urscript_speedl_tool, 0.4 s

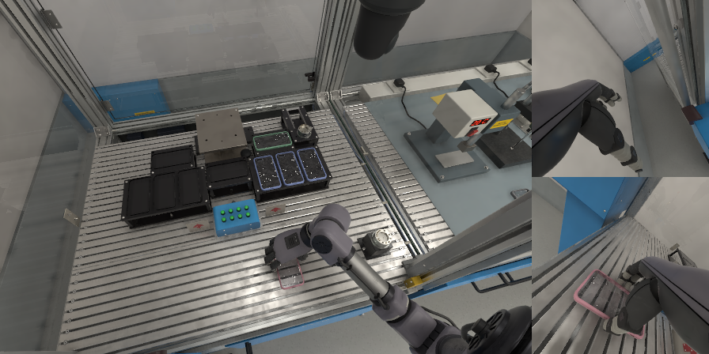R 62 758 214, 0 100 0, -97 0 -23, 66, tips 15 7 125, 24 87 126, 5 87 125, -14 87 122, -35 82 109. L -661 331 -165, -6 100 0, 49 3 -87, 96, tips 15 12 123, 26 -105 124, 5 -106 125, -16 -106 122, -40 -102 103. Base. Camera 1581, 0 83 56, 100 0 0

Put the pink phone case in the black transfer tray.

speedl(in_tool([-0.067, 0.024, -0.119, -0.01, -0.01, 0.56]), a=5) # right
rq_move(119) # right
set_thumb([0.000, 0.000, 0.000]) # right
set_index([0.000, 0.000, 0.000]) # right
set_middle([0.000, 0.000, 0.000]) # right
set_ring([0.000, 0.000, 0.000]) # right
set_little([0.000, 0.000, 0.000]) # right
speedl(in_tool([0.000, 0.000, 0.000, 0.00, 0.00, 0.00]), a=5) # left
rq_move(0) # left
set_thumb([0.000, 0.000, 0.000]) # left
set_index([0.000, 0.000, 0.000]) # left
set_middle([0.000, 0.000, 0.000]) # left
set_ring([0.000, 0.000, 0.000]) # left
set_little([0.000, 0.000, 0.000]) # left
set_base([0.000, 0.000, 0.000])
